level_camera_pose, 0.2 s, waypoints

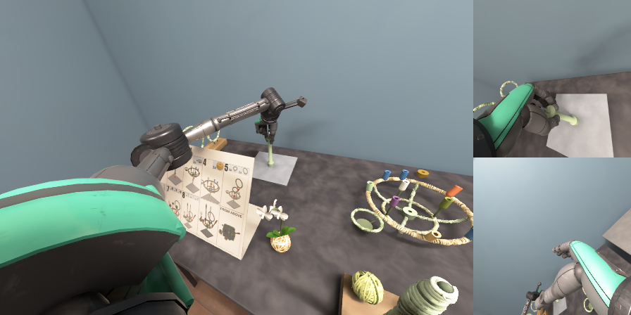R 432 -12 0, -58 -4 81, 81 5 58, 96, tips 15 -12 123, 21 106 124, 4 106 125, -13 107 122, -28 104 102. L 86 368 621, 0 100 -1, 13 -1 -99, 8, tips 16 -36 123, 24 -57 124, 6 -60 124, -10 -40 63, -21 -39 57. Base. Head 48 28. Camera 523, -9 57 81, 99 15 0
R608497250442496581581505558096t500500500i500500500m500500500r500500500l500500500 L522592405500600499513499401008t500500500i500500500m500500500r500500500l500500500 B500500500 E500500

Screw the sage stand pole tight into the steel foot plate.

L521592406500600499467499406000t501483494i499504498m500508497r500500498l501499498
